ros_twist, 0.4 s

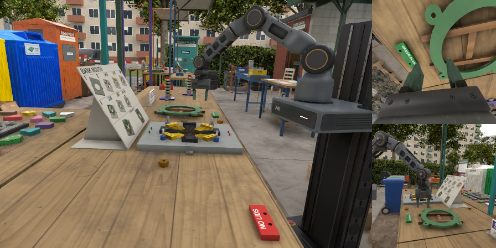R 434 -395 96, 0 1 -100, 93 -37 0, 52. Base. Camera 780 882 302, -20 -94 -26, -98 20 3

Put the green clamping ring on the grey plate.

twist: {linear: {x: 0.005, y: -0.015, z: -0.074}, angular: {x: 0.00, y: 0.00, z: 0.02}}
gripper: {position: 0.052}
cmd_vel: {linear: {x: 0.000, y: 0.000}, angular: {z: 0.000}}
